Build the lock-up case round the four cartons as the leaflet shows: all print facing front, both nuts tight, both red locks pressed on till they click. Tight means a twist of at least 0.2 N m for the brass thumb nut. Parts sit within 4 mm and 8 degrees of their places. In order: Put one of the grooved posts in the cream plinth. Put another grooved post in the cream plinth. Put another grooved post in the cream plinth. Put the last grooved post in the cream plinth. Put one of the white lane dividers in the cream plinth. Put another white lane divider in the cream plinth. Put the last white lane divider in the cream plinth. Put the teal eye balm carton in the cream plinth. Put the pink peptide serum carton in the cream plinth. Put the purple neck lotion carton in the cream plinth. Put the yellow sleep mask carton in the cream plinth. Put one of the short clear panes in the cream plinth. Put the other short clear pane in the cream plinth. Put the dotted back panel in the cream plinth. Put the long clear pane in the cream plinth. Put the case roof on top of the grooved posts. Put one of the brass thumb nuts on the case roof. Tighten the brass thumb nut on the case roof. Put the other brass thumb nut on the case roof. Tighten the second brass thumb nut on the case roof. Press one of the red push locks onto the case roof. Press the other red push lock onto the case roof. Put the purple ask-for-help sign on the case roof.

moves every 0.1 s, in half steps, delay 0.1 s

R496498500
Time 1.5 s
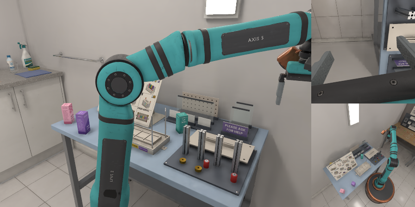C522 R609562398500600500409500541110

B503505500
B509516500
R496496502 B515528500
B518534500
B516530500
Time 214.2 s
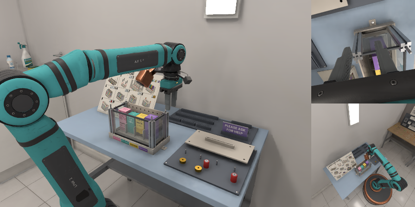C522 R523590462498600501443500418040

R662534477
R658546479
R654556479
R644570480
R630582481
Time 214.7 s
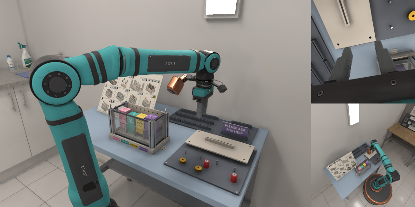C522 R552598459498600501443500418040

R603588485
R573590489
R545578493
R522560496
R508538497
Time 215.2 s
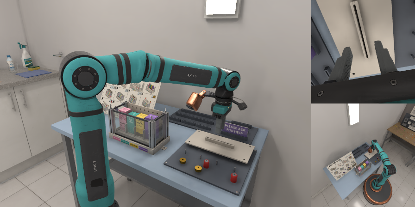C522 R571617456499600500443500418040

hold
hold
R498500500
hold
hold
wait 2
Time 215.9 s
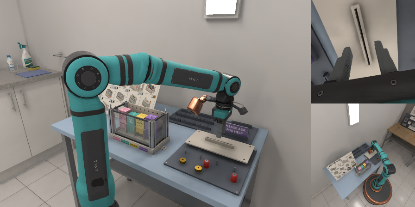C522 R571620456499600500443500418040

R496496500
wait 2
R496514500
R496532500
R496548500
R496552500
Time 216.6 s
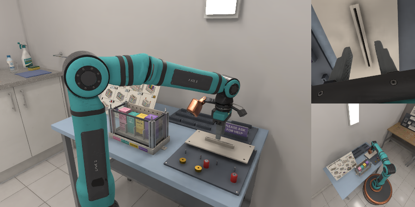C522 R571623456499600500443500418040

R496544500
R496534500
R498518500500500498500
hold
hold
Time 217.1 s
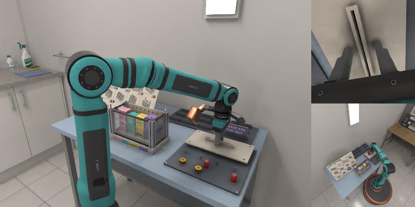C522 R571631456500600500443500418040

R498498498500500500460
hold
hold
hold
R496496500
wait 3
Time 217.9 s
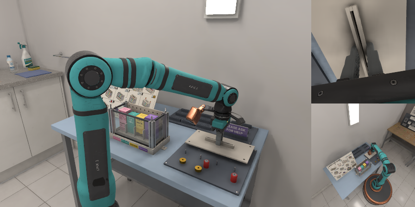C522 R571631456500600500443500418014

R498480500
R498462500
R496430500
R490404499
R480376503
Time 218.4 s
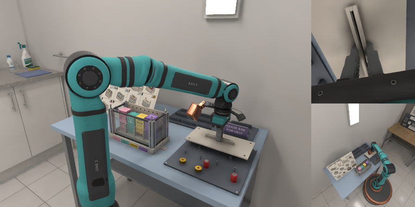C522 R571622456500600500443500418014

R465360508
R445354512
R427360517
R404374521
R388390526
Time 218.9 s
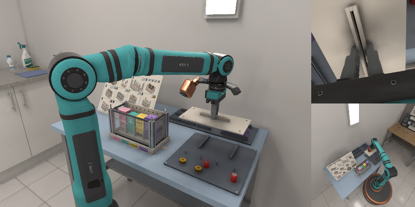C522 R561597459500600500443500418014

R372410531
R361428532
R351448536
R345462535
R343476537
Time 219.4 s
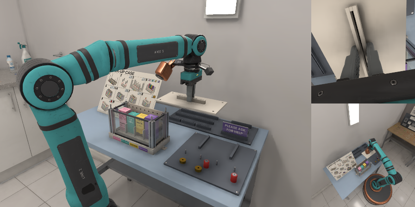C522 R534581466500600500443500418014

R343486537
R343498537
R345504537
R349512535
R359516532
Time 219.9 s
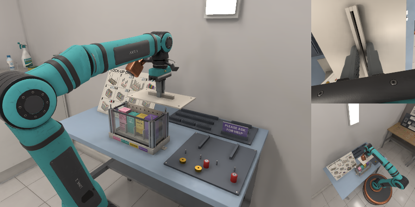C522 R502579474501600499443500418014

R378518527
R400518523
R427514517
R449510510
R472506506
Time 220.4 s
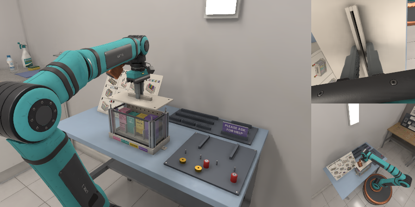C522 R479583480500600500443500418014

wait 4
R498496498
hold
hold
R500496498
hold
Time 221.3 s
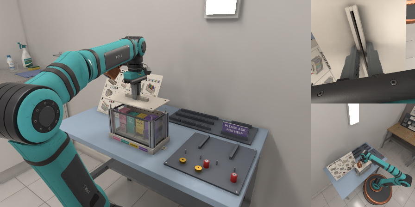C522 R478584480500600500443500418014

hold
R500508496
R500520496
R500530496
R500532498
R498526498
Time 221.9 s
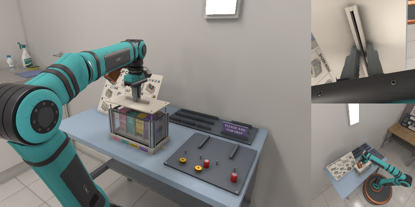C522 R478588480500600500443500418014

R498518498
R498512498
R500508498
hold
hold
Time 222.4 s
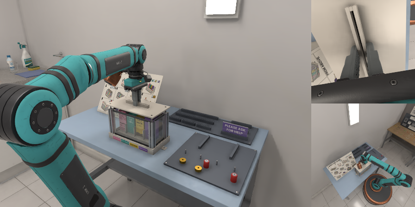C522 R478592480500600500443500418014

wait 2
R498504498
R498510498
R498516498
R500518498
R500516498
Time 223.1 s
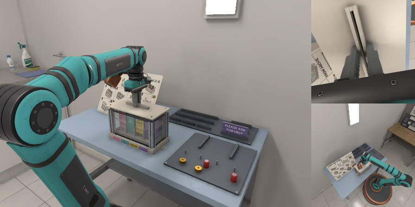C522 R478594480500600500443500418014

R500514498
R498508498
hold
hold
hold
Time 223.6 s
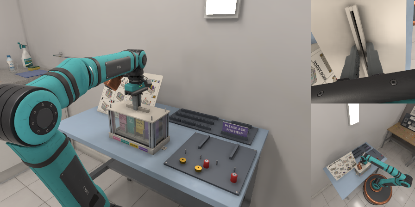C522 R478597480500600500443500418014

R500500498500500500514
hold
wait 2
R498496500
R498482500
R500468498
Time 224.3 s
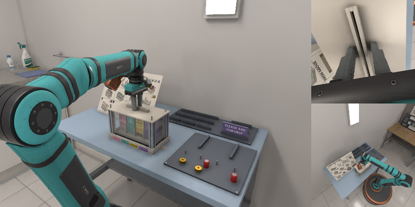C522 R478597480500600500443500418028

R507460490
R515460481500498500500
R537464458500492500500
R559466436500488500500
R578472417500486500500
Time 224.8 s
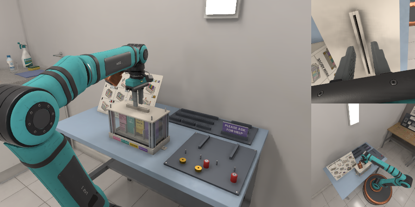C522 R481590476499600500445500417028

R589478408500484500500
R593488404500484498518
R595496402498484498500
R595506400498484498500
R595520402498484498500
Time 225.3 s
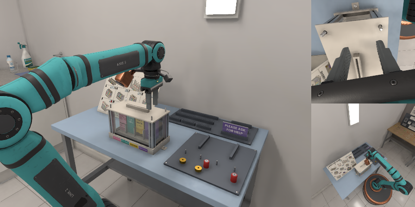C522 R498587459499600501454501411046

R595534402498484498500
R593556404498484496500
R591580406496484498500
R580606415496486498500
R565624430496490498500
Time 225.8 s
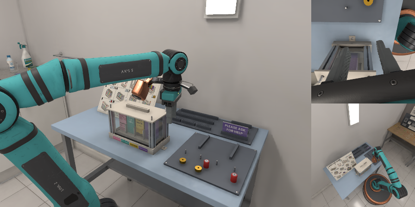C522 R517595440499600501465501406046

R544626451498492498500
R526616470
R513592483
R507566490
R502540494
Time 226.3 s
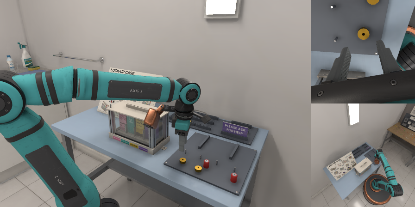C522 R526619430499600501470500405046

hold
hold
R498500500
hold
hold
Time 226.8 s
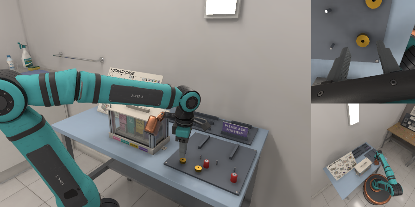C522 R527625429500600500470500405046

hold
R500498498
hold
R502498498
hold
hold
R500500500
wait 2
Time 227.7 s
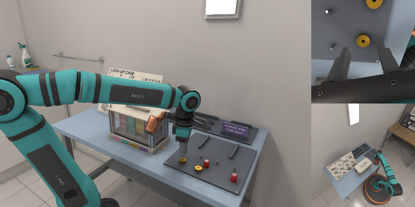C522 R527625429500600500470500405046

R498514498
R498530498
R498546498
R500550500
R500544500
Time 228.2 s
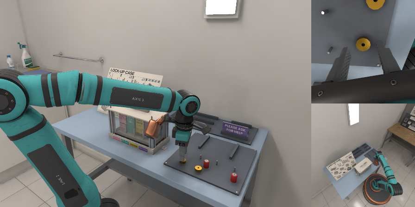C522 R527630429500600500470500405046

R500534500
R498520498
hold
hold
R500498498500500500460
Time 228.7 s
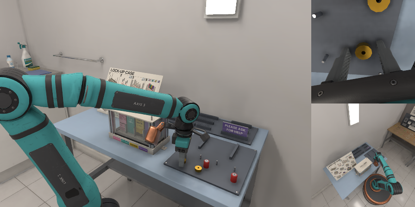C522 R527636430500600500470500405046

R500498498500500500460
R500498498500500500460
R500498500500500500474
hold
hold
R498480498
